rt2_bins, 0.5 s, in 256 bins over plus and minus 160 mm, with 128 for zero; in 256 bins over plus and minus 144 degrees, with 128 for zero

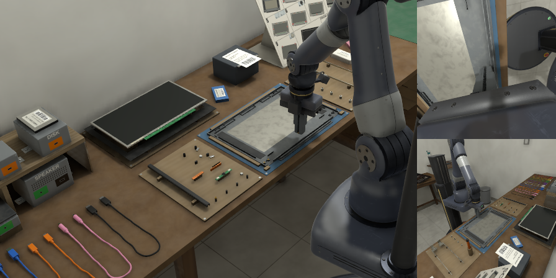R 368 -152 840, 0 1 -100, -100 2 0, 3. Camera -263 1010 1816, 51 -61 -60, -80 -60 -7

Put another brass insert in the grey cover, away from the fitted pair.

0 115 37 128 128 128 123 244
